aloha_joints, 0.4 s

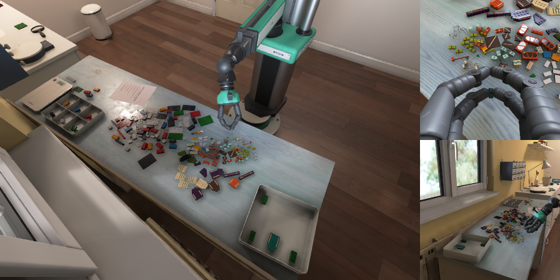R joints -8 19 39 30 -55 44, 708 195 45, 51 49 -71, 69 -72 0, 0, tips 18 -6 146, 18 7 146, -18 11 147, -18 -9 147. Torso joints 639. Camera 1157 475 716, -42 -38 -83, -62 79 -4
[-0.140, 0.019, 0.039, 0.526, -0.961, 0.774, 0.00, 0.018, -0.006, 0.146, 0.018, 0.007, 0.146, -0.018, 0.011, 0.147, -0.018, -0.009, 0.147, 0.639]

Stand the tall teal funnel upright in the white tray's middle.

[-0.136, 0.018, 0.037, 0.550, -0.948, 0.760, 0.00, 0.018, -0.004, 0.145, 0.018, 0.003, 0.144, -0.018, 0.004, 0.144, -0.018, -0.004, 0.144, 0.639]
